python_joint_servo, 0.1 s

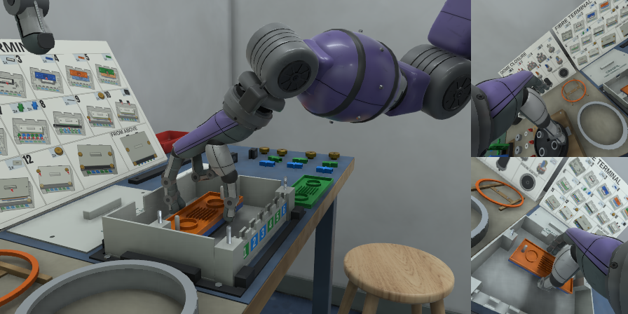R joints 34 4 -55 95 -11 -81 55, 422 61 37, 0 0 -100, 100 1 0, 65, tips 15 7 125, 24 86 126, 7 87 125, -10 42 61. L joints 64 91 -57 125 62 -55 43, 412 353 255, 0 0 -100, -100 0 0, 96, tips 15 12 123, 21 -106 124, 4 -106 125, -13 -107 122. Torso joints 510. Base. Camera 153 520 245, 41 -87 -25, -90 -43 -1
right.servo_j([0.599, 0.069, -0.951, 1.651, -0.198, -1.420, 0.965])
right.gripper.move(0.065)
right.move_thumb(0.015, 0.007, 0.125)
right.move_index(0.024, 0.086, 0.126)
right.move_middle(0.007, 0.087, 0.125)
right.move_ring(-0.010, 0.042, 0.061)
left.servo_j([1.121, 1.587, -0.996, 2.179, 1.079, -0.953, 0.757])
left.gripper.move(0.096)
left.move_thumb(0.015, 0.012, 0.123)
left.move_index(0.021, -0.106, 0.124)
left.move_middle(0.004, -0.106, 0.125)
left.move_ring(-0.013, -0.107, 0.122)
torso.move(0.510)
base.move(0.000, 0.000, 0.000)

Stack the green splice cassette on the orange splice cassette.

right.servo_j([0.608, 0.066, -0.943, 1.689, -0.190, -1.462, 0.948])
right.move_index(0.024, 0.087, 0.126)
right.move_ring(-0.010, 0.041, 0.066)
